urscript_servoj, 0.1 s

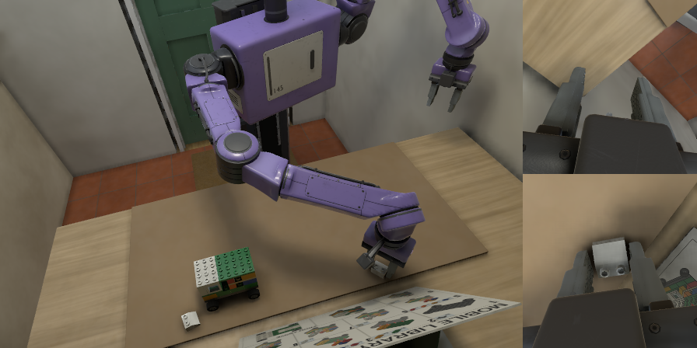R joints 82 19 86 59 -64 -96 -40, 619 -117 32, 0 0 -100, 94 34 0, 39. L joints 168 6 -12 126 7 -48 -69, 396 328 175, 0 0 -100, -95 -30 0, 48. Torso joints 704. Base. Camera 826 -497 754, -63 31 -71, 53 84 -10
servoj([1.4308, 0.3251, 1.5002, 1.0283, -1.1127, -1.6838, -0.6987]) # right
rq_move(149) # right
servoj([2.9375, 0.1121, -0.2179, 2.1963, 0.1242, -0.8450, -1.2047]) # left
rq_move(123) # left
set_torso([0.704])
set_base([0.000, 0.000, 0.0000])

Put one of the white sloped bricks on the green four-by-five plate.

servoj([1.4253, 0.3209, 1.4964, 1.0206, -1.1196, -1.6729, -0.7056]) # right
set_base([0.000, 0.000, 0.0004])
